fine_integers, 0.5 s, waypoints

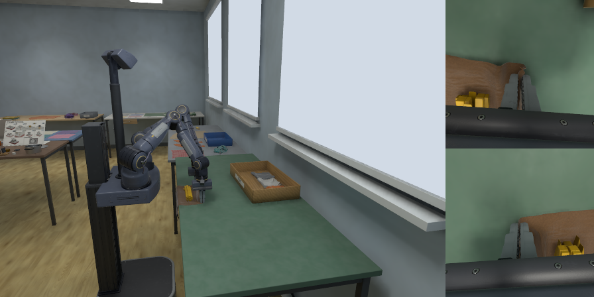R 418 -165 13, 0 0 -100, -100 -1 0, 2. L 413 75 14, 0 0 -100, 100 1 0, 6. Base. Camera 260 -1587 688, 19 95 -25, 98 -19 0
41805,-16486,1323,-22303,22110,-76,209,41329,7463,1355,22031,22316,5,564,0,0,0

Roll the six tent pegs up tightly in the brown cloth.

42113,-16517,1591,-22303,22127,-34,227,41707,7581,1588,22048,22342,1,419,2,2,1
